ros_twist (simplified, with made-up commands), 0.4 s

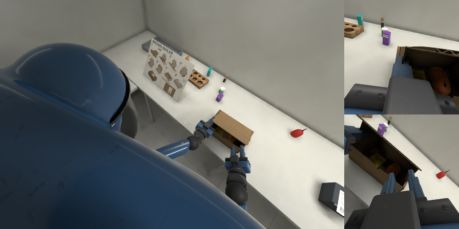R 435 -84 176, 90 27 -35, 44 -64 63, 29. L 529 107 115, 98 -1 -21, -1 -100 0, 2. Base. Camera 80 44 841, 37 33 -87, 66 -75 0

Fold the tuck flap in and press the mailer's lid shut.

right_twist: {linear: {x: -0.042, y: 0.057, z: 0.070}, angular: {x: -1.01, y: 0.05, z: 0.68}}
right_gripper: {position: 0.033}
left_twist: {linear: {x: 0.000, y: 0.000, z: 0.000}, angular: {x: 0.00, y: 0.00, z: 0.00}}
left_gripper: {position: 0.000}
cmd_vel: {linear: {x: 0.000, y: 0.000}, angular: {z: 0.000}}
